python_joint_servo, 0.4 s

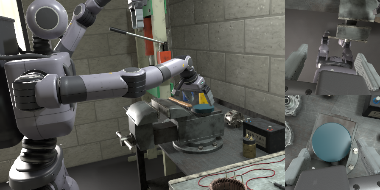R joints 87 1 -80 43 76 -63 11, 668 -4 202, 44 28 -85, 53 -85 0, 94. L joints 145 2 -125 41 147 -115 34, 447 115 542, 0 0 -100, 0 -100 0, 94. Torso joints 415. Camera 235 -1051 516, 17 96 -23, 98 -19 -10
right.servo_j([1.519, 0.018, -1.405, 0.749, 1.323, -1.105, 0.185])
right.gripper.move(0.094)
left.servo_j([2.534, 0.041, -2.183, 0.710, 2.574, -2.009, 0.590])
left.gripper.move(0.094)
torso.move(0.415)

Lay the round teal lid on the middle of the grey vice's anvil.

right.servo_j([1.582, 0.235, -1.367, 1.103, 1.328, -1.238, 0.319])
left.servo_j([2.533, 0.042, -2.184, 0.708, 2.573, -2.010, 0.588])
